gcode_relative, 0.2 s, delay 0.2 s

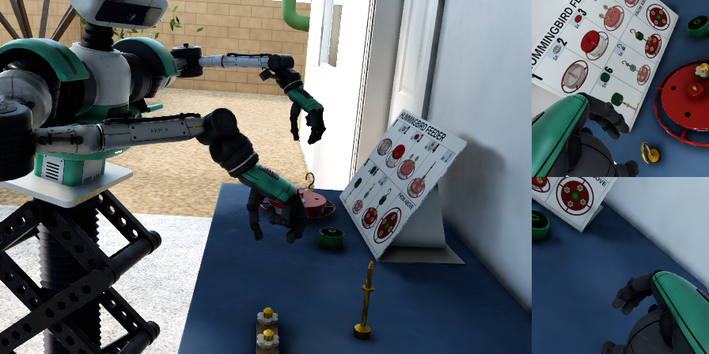R 531 -192 103, 5 2 -100, 97 25 5, 41, tips 14 19 124, 24 74 125, 6 75 126, -10 40 66, -21 39 59. L 464 384 165, 1 0 -100, -94 35 -1, 34, tips 15 -22 125, 23 -71 126, 6 -72 126, -10 -40 66, -21 -39 60. Base. Camera 729 -1071 463, -24 93 -27, 96 26 7

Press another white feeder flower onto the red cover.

T1 G91 G1 X11.7 Y-54.6 Z-5.0 A0.2 B-0.5 C-1.1 S41.1
T2 G91 G1 X0.0 Y0.0 Z0.0 A0.0 B0.0 C0.0 S33.8
